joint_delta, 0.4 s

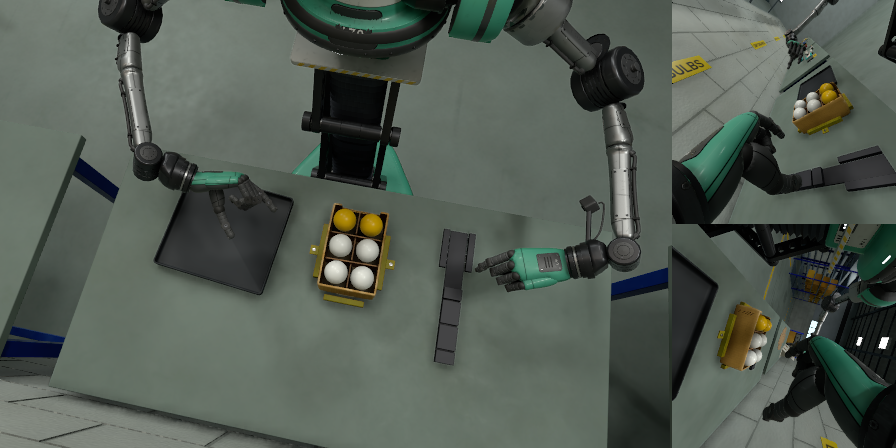R joints 12 58 -25 107 122 -61 -150, 415 -146 1061, 62 63 -47, -71 70 -1, 59, tips 15 -4 125, 15 97 126, 6 44 75, -10 40 66, -22 39 60. L joints 8 61 -6 81 121 -80 -88, 413 362 1033, 11 -36 -93, -23 90 -38, 43, tips 15 -7 124, 15 -86 126, 7 -44 74, -10 -40 66, -21 -39 59. Torso joints 418. Base. Camera 651 85 1941, -28 -6 -96, -20 98 -1

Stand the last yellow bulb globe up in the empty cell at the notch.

R502503503497504496499499t500500500i500500500m500500499l500500500 L500501500501500500501500t500500500i499500500m500500500r500500500l500500500 B500500500
